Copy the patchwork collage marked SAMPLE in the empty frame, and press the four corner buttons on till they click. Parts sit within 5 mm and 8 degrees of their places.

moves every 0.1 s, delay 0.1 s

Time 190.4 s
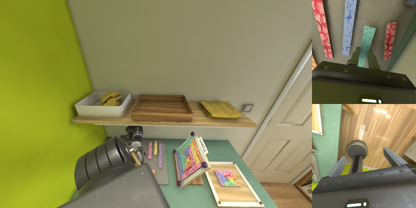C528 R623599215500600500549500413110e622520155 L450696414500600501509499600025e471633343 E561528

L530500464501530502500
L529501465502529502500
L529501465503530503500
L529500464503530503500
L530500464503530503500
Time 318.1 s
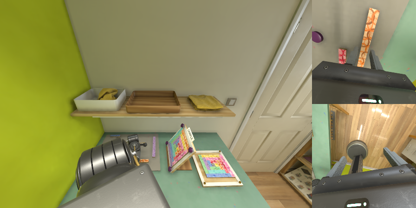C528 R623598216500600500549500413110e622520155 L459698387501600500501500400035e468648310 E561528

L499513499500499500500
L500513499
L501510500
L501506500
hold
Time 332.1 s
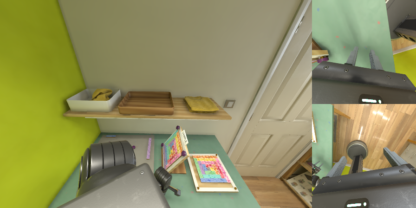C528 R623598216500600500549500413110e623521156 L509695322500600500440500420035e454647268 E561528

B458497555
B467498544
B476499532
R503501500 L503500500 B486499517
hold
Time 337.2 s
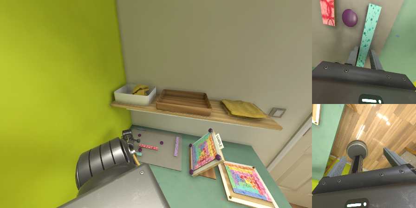C528 R623598215500600500549500413110e622521155 L443704407501600500476500403035e463639332 E561528

L500502500
hold
L500500500500500501486
hold
hold
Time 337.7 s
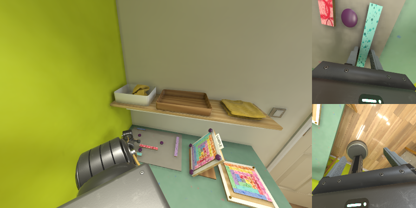C528 R623598216500600500549500413110e622521155 L443705407500600500476500403031e463639333 E561528

hold
L500500500500500500493
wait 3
L501493499
L503485497
L512477490501504500500
L521475482500508500500
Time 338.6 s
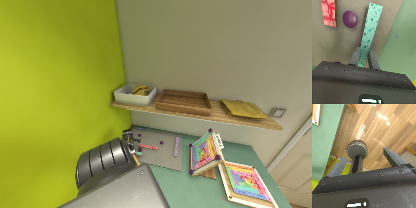C528 R623598215500600500549500413110e622521155 L444702406500600500476500403025e463639331 E561528

L526482478500512500500
L524491479499513499500
L516499486499509499500
hold
L501501500500501500500
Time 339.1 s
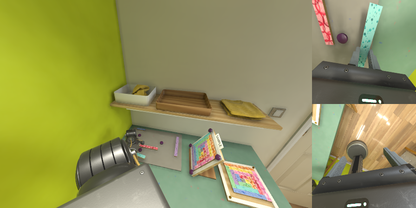C528 R623598216500600500549500413110e622521156 L454695398500600500460500408025e467645322 E561528

hold
hold
hold
hold
hold
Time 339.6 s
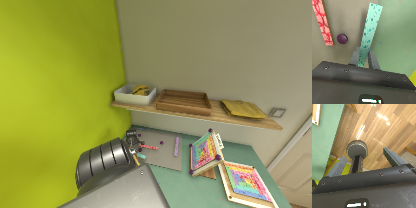C528 R623598216500600500549500413110e622521155 L454695398500600500459500409025e467645321 E561528

L509499492500506500500e500503491
L521499482500512500500
L536499469500521500500
L546499460500526500500
L550500455500529500500
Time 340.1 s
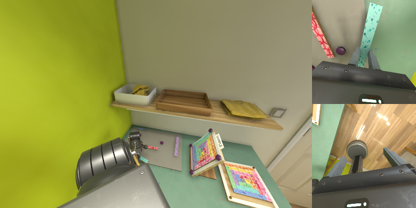C528 R623598215500600500549500413110e622521155 L462695391500600500446500416025e469647314 E561528

L550500455500530500500
L549501455499530500500
L549501454499531499500e506504460
L547501451499531499500e503502460
L544500449500530499500
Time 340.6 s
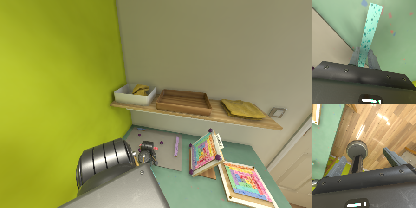C528 R623598215500600500549500413110e622521155 L489695366500600500409500458025e473651293 E561528

L540500445500530500500
L535500443500530500500
L528500442499529500500e485496462
L522500443499526499500e482494465
L517501450499520499500
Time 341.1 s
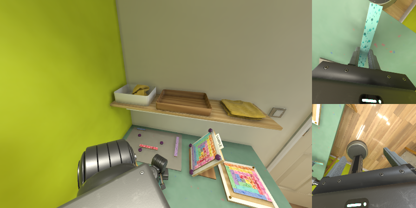C528 R623598216500600500549500413110e622521156 L506695339499600501400499508025e469650274 E561528

L513501460499512499500
L509501472
L506500482
L503500491500500500500
hold
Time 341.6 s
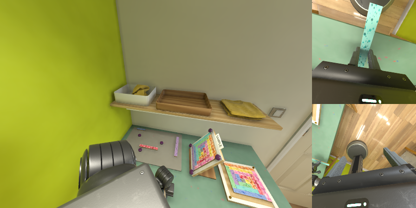C528 R623598216500600500549500413110e622521156 L511695323501600500403501523025e462648264 E561528

hold
hold
hold
Le492501507
Le486501512
hold
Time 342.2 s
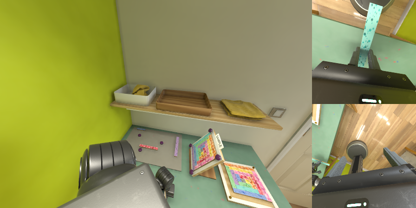C528 R623598216500600500549500413110e622521155 L512695322500600500403500523025e460648265 E561528

hold
hold
hold
hold
B503500495
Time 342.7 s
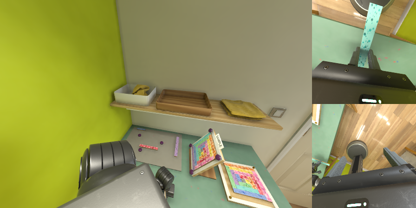C528 R623598215500600500549500413110e622521155 L511695322500600500403500523025e458648267 E561528

B510500485
B520500474
L503500500 B528499467
R505502499 B536499461
B544499452
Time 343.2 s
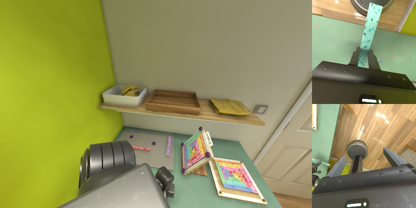C528 R623598216500600500549500413110e623521156 L512695323501600500403501523025e459648267 E561528

B550499443
B554498434
R501501499 B556498427
B558498423
L502500499 B558497422
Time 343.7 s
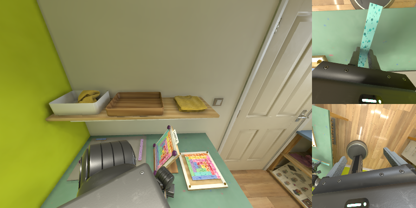C528 R623598215500600500549500413110e622521154 L512695322501600500403501523025e458648266 E561528

B557497422
B555498425
L499499499 B549498433
L498499499 B544499437
B537499446
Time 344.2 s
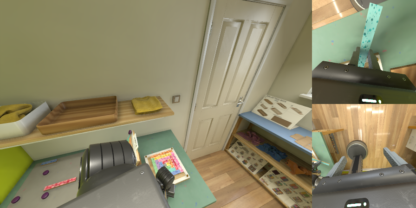C528 R623599215500600500549500413110e621521154 L512695322500600500403500523025e457648267 E561528

B529500458
B521500468
R498499501 B512500481
R497498501 L497499500
R497498501
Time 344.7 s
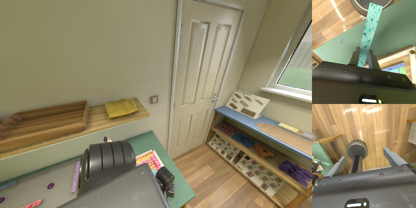C528 R622599215500600500549500413110e621521155 L511695322500600500403500523025e457648267 E561528

hold
L499500500
hold
hold
hold
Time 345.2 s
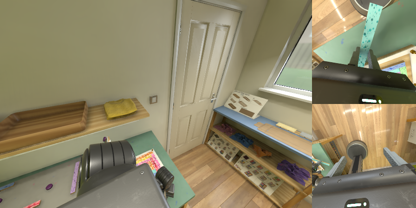C528 R623598216500600500549500413110e622521155 L511695323500600500403500523025e458648267 E561528

hold
hold
L498500506500499500500
L496500515500498500500
L492499528500494500500
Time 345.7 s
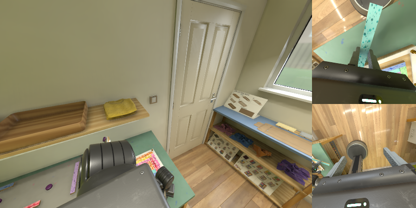C528 R623598216500600500549500413110e622521155 L511695323500600500403500522025e458648267 E561528

L487499540500489500500
L482500547500485500500
L477500550500484500500
L471500547501483501500
L464499543501483501500
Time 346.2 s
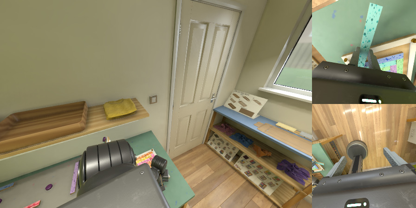C528 R623598215500600500549500413110e622521155 L504695342501600499400501504025e468650274 E561528

L457500536501483501500
L453499530500483500500
L449500522500483501500
L446500515500483501500
L445500506500484501500
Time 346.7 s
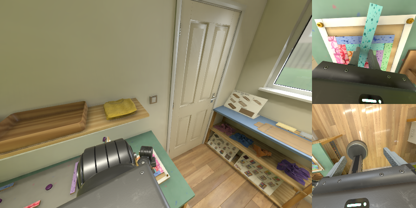C528 R623598215500600500549500413110e622521155 L484695359501600500403501475025e471651284 E561528

L448500500500485500500
L456501497501489501500
L464503497501493501500e504500499
L475505497500497501500e507500500
L485507498e507500501
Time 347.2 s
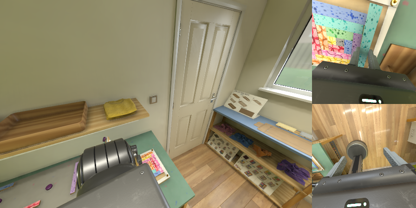C528 R623598216500600500549500413110e622521155 L460696360501600501411501454025e471651284 E561528

L494505499e502500500
L498502500
hold
hold
hold
hold
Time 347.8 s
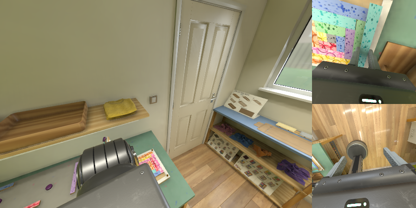C528 R623598215500600500549500413110e622521155 L456698360500600500411500453025e472651284 E561528

hold
L497500500
L494500501
L495501501e504500503
L498503501e505500502
L500506500e505500500
L500508500e504500500
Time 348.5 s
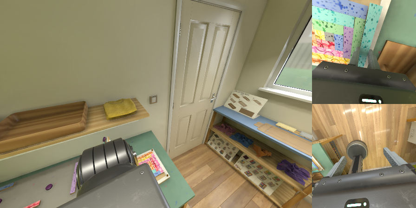C528 R623598215500600500549500413110e622521155 L455698360500600500412500453025e474651285 E561528

L500508500e504500500
L500506500e503500500
L501503500e503500501
L502501501e503500501
Le503500502
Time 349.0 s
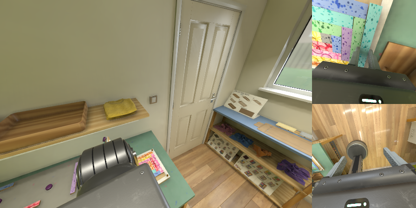C528 R623598215500600500549500413110e622521155 L455701360500600500412500453025e475651285 E561528

hold
L500501501500500500500
L501501500500500500510
L500500500500500500506
hold
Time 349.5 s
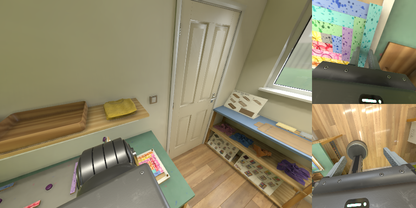C528 R623598216500600500549500413110e622521155 L455702360500600500412500453025e476651286 E561528

hold
hold
L500500500
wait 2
L502493500
L506487500500501500500
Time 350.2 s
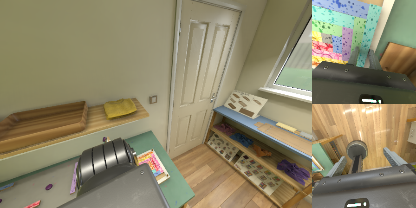C528 R623598215500600500549500413110e622521155 L455701360500600500412500453031e476651286 E561528

L518483500500505500500
L528485499500508500500
L523490499500507500500
Le496500497
L503500500500501500504e491500498
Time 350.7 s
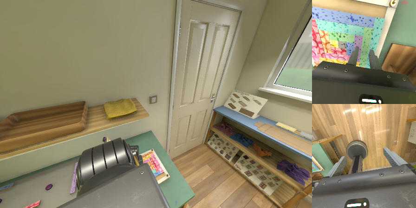C528 R623598216500600500549500413110e622521155 L464695360500600500408500461031e477651285 E561528

L519501498500508499500e495500495
L543500496500518499500
L559500491500526500500
L562499486500528500500
L558500478500527500500
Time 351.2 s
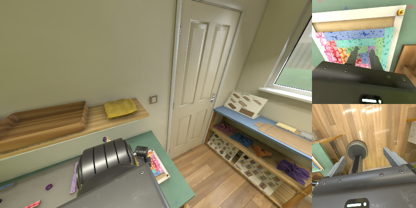C528 R623598215500600500549500413110e622521155 L481695358500600500401500485035e476651281 E561528

L554499470500527499500
L543500462500526499500e491497475
L533500457500524499500e479497474
L521501458500519500500e472496478
L515500463500513499500e476496482
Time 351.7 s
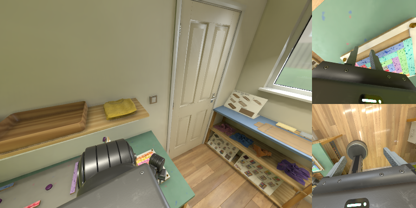C528 R623598215500600500549500413110e622521155 L503695341500600500404500528035e472650272 E561528

L510500473500507499500e483496487
L507500482e490497491
L504500490
hold
hold
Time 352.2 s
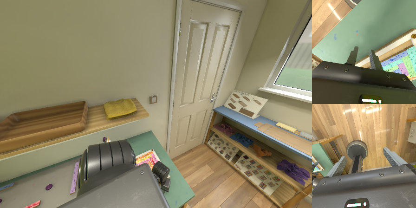C528 R623598216500600500549500413110e622521155 L507695330500600501407500537035e463649266 E561528

hold
hold
Le494501505
Le488501509
hold
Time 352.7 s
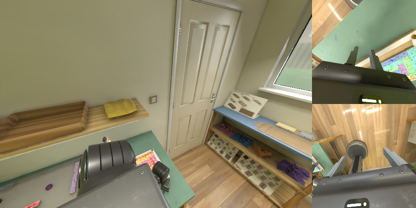C528 R623598215500600500549500413110e622521155 L507695330501600500407500537035e463648266 E561528

Le494500505
hold
hold
L500500500
B498500500
B491500501
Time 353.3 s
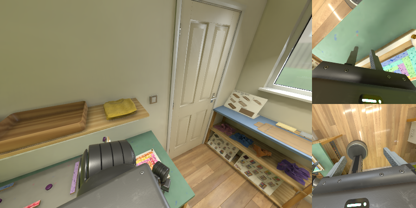C528 R623598215500600500549500413110e622521155 L507695330500600500407500537035e460649269 E561528

B482500503
B473500505
B464500507
B455500508
B447499509
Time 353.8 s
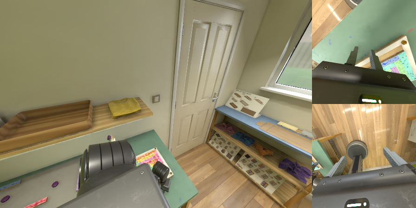C528 R623598215500600500549500413110e621521155 L506695330500600500407500537035e459649268 E561528

B442499509
B437499508
B432499507
B427499509
B425499509
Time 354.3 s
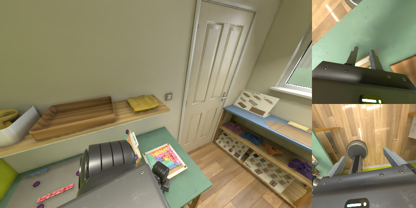C528 R623598215500600500549500413110e621521155 L506695330500600500407500537035e459649268 E561528

B426499508
B426499508
B427499508
B431499508
B434499508
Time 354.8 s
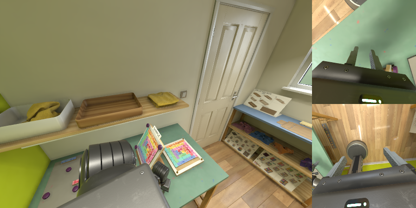C528 R623598215500600500549500413110e619521154 L507695330501600500407500537035e457649267 E561528

B440500506
B445500505
B452500506
B461500507
B469500504
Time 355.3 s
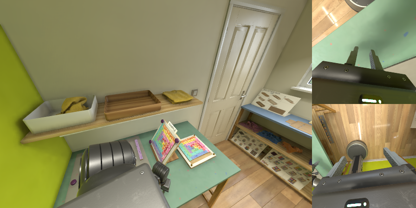C528 R623598216500600500549500413110e623521156 L507695330501600501407501537035e461649269 E561528

B479500503
B488500502
hold
hold
hold
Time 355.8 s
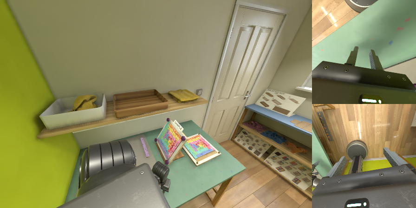C528 R623598216500600500549500413110e622521156 L507695330501600501407501537035e460649269 E561528

hold
hold
hold
hold
hold
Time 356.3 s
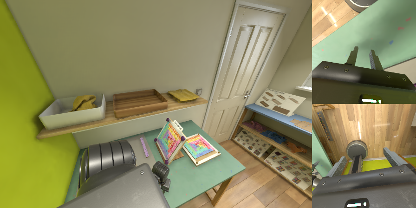C528 R623598216500600500549500413110e622521156 L507695330501600500407500537035e460649269 E561528

L498500506
L494500514500499500500
L489500527500495500500
L484500538500492500500
L481500548500489500500
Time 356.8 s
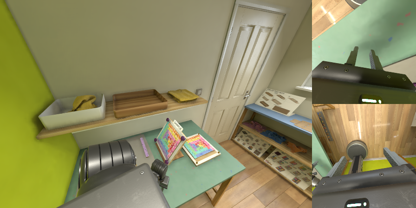C528 R623598216500600500549500413110e622521155 L505695334501600500407500536035e462649271 E561528

L478500551500487500500e522505531
L476500552500486500500e522503534
L474499552500486501500e518501537
L473499551501487501500e514500540
L472499551501487501500e512498542
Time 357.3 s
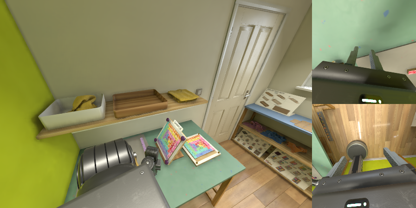C528 R623598216500600500549500413110e622521155 L494695360501600500401501514035e473651286 E561528

L471500550501486500500e510496544
L472499550500486500500e506493546
L473500550500487500500e501490549
L476499552500487500500e494487551
L479499553501487500500e488484551
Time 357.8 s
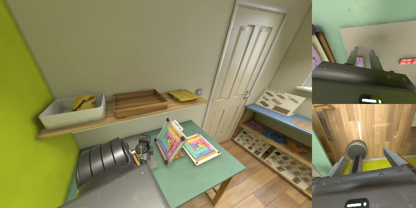C528 R623598215500600500549500413110e622521155 L480695385501600500400501491035e478649308 E561528

L482499553501487500500e486482550
L486499553501487500500
L489500552500488500500
L492501544500491501500
L494503535501495501500
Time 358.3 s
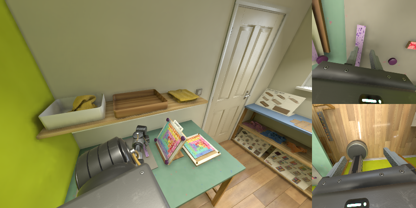C528 R623598215500600500549500413110e622521155 L472695411501600500405501469035e472638334 E561528

L496506523
L498508513
L499505505
hold
hold
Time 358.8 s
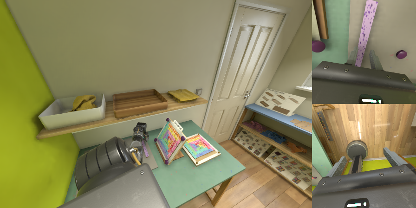C528 R623598215500600500549500413110e622521155 L470698422500600500406500465035e469630346 E561528

hold
hold
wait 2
L503504501
L506507502
L506512502
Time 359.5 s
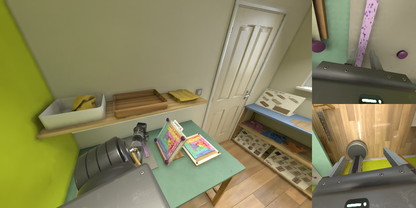C528 R623598215500600500549500413110e622521155 L470698422500600501406500465035e469630346 E561528

L503514501
L500514500
L500510500
L500505500
hold
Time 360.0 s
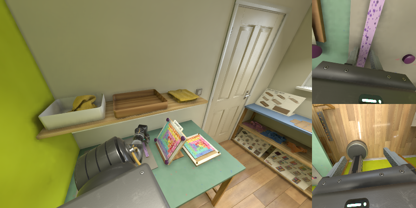C528 R623598215500600500549500413110e622521155 L472705423500600500406500465035e469629348 E561528

hold
L500500500500500500486
hold
hold
hold
L500499500500500500493
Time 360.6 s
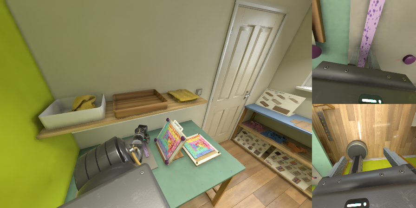C528 R623598215500600500549500413110e622521155 L472705423500600500406500465025e469628348 E561528

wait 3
L500494499
L500486496
L500478487500499500500
L500475474499497500500
L499482459499493500500
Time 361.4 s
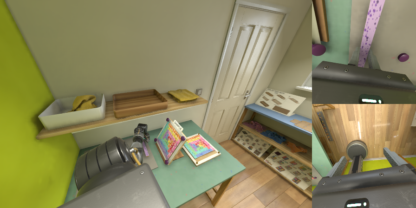C528 R623598215500600500549500413110e622521155 L472700421500600501406500465025e470631344 E561528

L500491447499490500500
L502498440499489500500
L505500439499488500500
L510501440499488500500e507520442
L516501441499488500500e504516442
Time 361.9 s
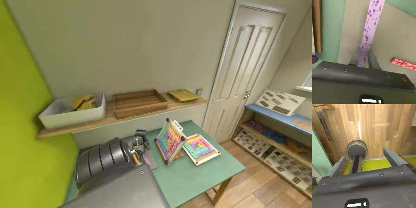C528 R623598215500600500549500413110e622521155 L473695394500600501414501448025e474645319 E561528

L522501443499488500500
L525501445499488500500
L529501448499488500500
L533500450500488500500
L537500453500488499500
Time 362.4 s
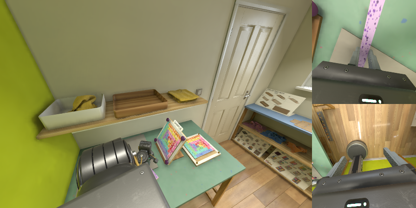C528 R623598216500600500549500413110e622521155 L485695367500600500427500432025e475651292 E561528

L541500456499488499500
L545501460499488499500
L547501465499488500500
L549501469500489499500
L549500474500490499500
